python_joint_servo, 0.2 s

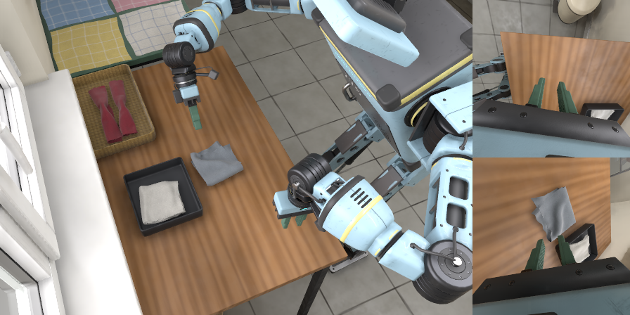R joints 96 53 -73 97 105 -65 -138, 530 -190 97, 2 60 -80, 11 79 60, 27. L joints 118 55 -88 126 86 -90 -29, 431 229 149, 8 0 -100, 98 -16 8, 26. Torso joints 380. Base. Camera 751 629 1148, -22 -52 -83, -92 39 0
right.servo_j([1.673, 0.919, -1.276, 1.690, 1.825, -1.141, -2.406])
right.gripper.move(0.027)
left.servo_j([2.053, 0.965, -1.527, 2.192, 1.502, -1.568, -0.502])
left.gripper.move(0.026)
torso.move(0.380)
base.move(0.000, 0.000, 0.000)

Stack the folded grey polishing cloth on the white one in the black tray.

right.servo_j([1.722, 0.941, -1.293, 1.737, 1.784, -1.184, -2.207])
right.gripper.move(0.030)
left.servo_j([2.054, 0.838, -1.538, 2.130, 1.500, -1.567, -0.612])
left.gripper.move(0.028)
